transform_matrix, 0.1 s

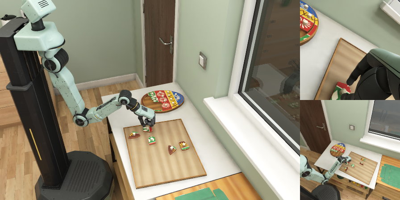R 579 3 806, 0 0 -100, 99 12 0, 10, tips 20 35 148, 21 77 150, 8 52 89, -13 48 80. Base. Camera 762 -1345 2025, -10 79 -60, 99 11 -2
matrix: -0.115 0.993 0.001 0.579 0.993 0.115 0.000 0.003 0.000 0.001 -1.000 0.806; gripper: 0.010; thumb: 0.020 0.035 0.148; index: 0.021 0.077 0.150; middle: 0.008 0.052 0.089; ring: -0.013 0.048 0.080
base: 0.000 0.000 0.000

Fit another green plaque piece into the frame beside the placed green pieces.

matrix: -0.118 0.993 0.001 0.579 0.993 0.118 0.000 0.003 0.000 0.001 -1.000 0.801; gripper: 0.011; thumb: 0.020 0.036 0.148; middle: 0.007 0.053 0.089; ring: -0.013 0.049 0.079
